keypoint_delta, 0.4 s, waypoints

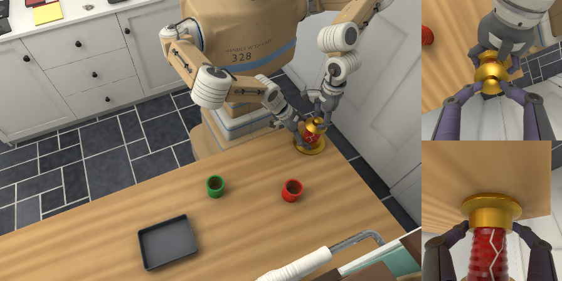R 324 828 571, 68 71 -19, 26 0 96, 72, tips 0 -47 146, 0 42 146. L 329 728 569, 0 100 0, -3 0 100, 26, tips 0 21 146, 0 -22 147. Base. Camera 860, -4 82 56, 100 5 0

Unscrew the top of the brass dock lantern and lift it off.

R500500501503500515495501486t500539491i500446481 L499500501499500510502500491t500505500i500495500 B500500500
